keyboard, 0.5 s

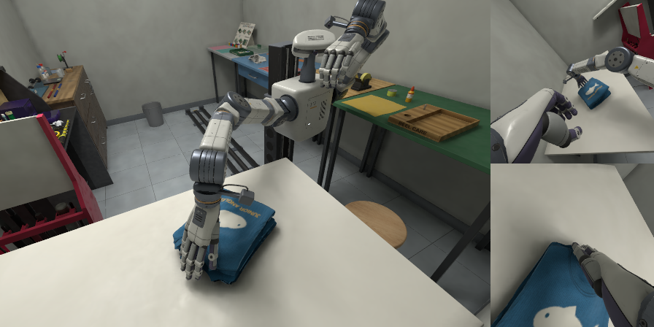R -89 509 375, 22 92 33, -53 40 -75, 28, tips 55 104 75, 27 142 98, 5 153 102, -18 145 97, -39 120 88. L 234 219 696, -17 97 -19, 68 25 69, 22, tips 15 -28 124, 21 -66 125, 4 -65 125, -13 -67 121, -28 -68 109. Base. Camera 1362, -3 58 81, 100 5 0

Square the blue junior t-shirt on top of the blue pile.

R> d5 f1 s1 e3 index -1 3 -2
